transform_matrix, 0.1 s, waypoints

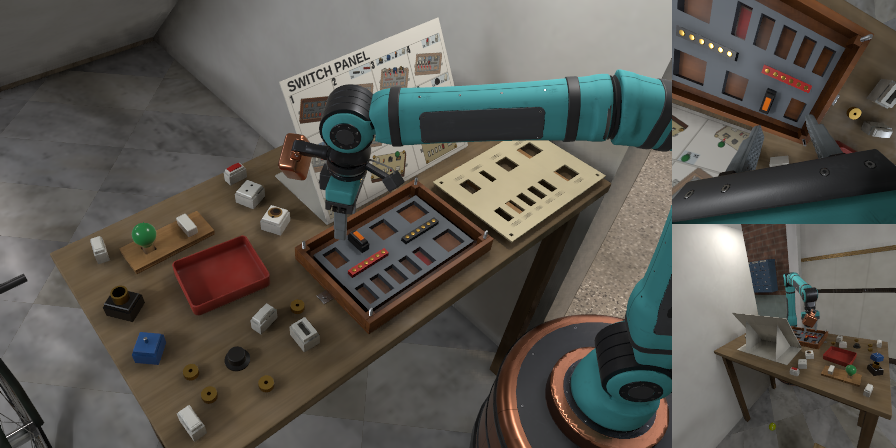R 669 131 948, 0 0 -100, -11 99 0, 59. Base. Camera 423 826 1710, 25 -64 -72, -93 -37 2
matrix: -0.994 -0.114 0.001 0.669 -0.114 0.994 -0.001 0.131 -0.001 -0.001 -1.000 0.948; gripper: 0.059
base: 0.000 0.000 0.000

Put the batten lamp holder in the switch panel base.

matrix: -0.994 -0.110 0.007 0.670 -0.110 0.994 0.003 0.132 -0.007 0.003 -1.000 0.947
base: 0.018 0.033 -0.020
